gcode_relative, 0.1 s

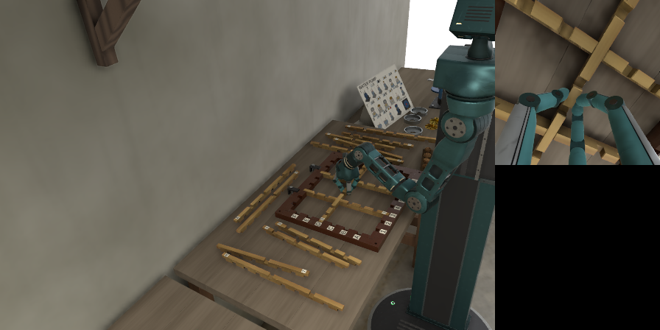R -47 -411 24, -14 -3 -99, -1 100 -3, 7, tips 0 -23 152, 6 3 146, -5 3 151. Base. Camera 1278 170 1072, -65 -55 -52, -58 81 -12

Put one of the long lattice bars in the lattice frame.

G91 G1 X0.0 Y0.0 Z-0.3 A0.0 B0.0 C0.0 S25.7
M100 (thumb) 0.0 -3.5 3.3
M100 (index) 3.2 1.1 4.1
M100 (middle) -2.9 1.9 5.4
